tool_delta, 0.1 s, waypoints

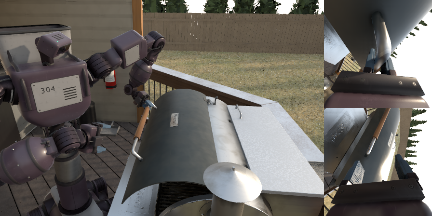R -228 492 765, 44 44 79, 21 -90 38, 80. L -74 623 1322, 73 48 -49, 52 -85 -6, 18. Camera 1728, 0 43 90, 100 -1 0

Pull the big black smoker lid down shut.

R499498499499500501500 L506480520501500500482
